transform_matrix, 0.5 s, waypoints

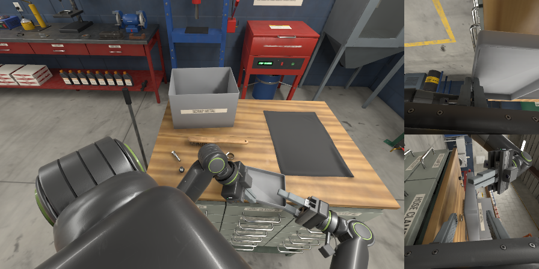R 455 76 1065, -29 96 0, 0 0 100, 52. L 383 133 1077, 34 -55 -77, 85 52 0, 3. Camera 109 60 1619, 46 51 -73, 74 -67 0
right matrix: -0.958 0.001 -0.286 0.455 -0.286 0.003 0.958 0.076 0.002 1.000 -0.003 1.065; gripper: 0.052
left matrix: -0.398 0.852 0.339 0.383 0.653 0.523 -0.547 0.133 -0.644 0.004 -0.765 1.077; gripper: 0.003

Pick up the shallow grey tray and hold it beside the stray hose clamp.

right matrix: -0.958 0.000 -0.286 0.455 -0.286 0.003 0.958 0.075 0.001 1.000 -0.003 1.066; gripper: 0.000
left matrix: -0.397 0.852 0.341 0.383 0.654 0.523 -0.546 0.133 -0.644 0.007 -0.765 1.077; gripper: 0.000
